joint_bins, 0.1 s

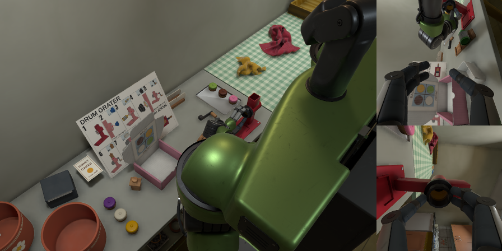R joints 1 -2 79 -51 -87 92, 419 -451 121, 0 -100 1, 17 1 99, 46, tips 0 -33 145, 12 30 146, -12 30 146. L joints -45 -30 117 12 -47 1, 344 -69 169, 69 -70 -18, -29 -4 -96, 38, tips 0 28 146, 12 -27 146, -12 -27 147. Torso joints 716. Base. Camera -70 456 1232, 44 -46 -77, -72 -69 1

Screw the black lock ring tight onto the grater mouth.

128 132 121 125 119 116 85 128 131 128 128 125 128 128 126 128 128 128 128 128 128 128 77 128 128 128 128 128 128 128 128 128 128 128 128 128
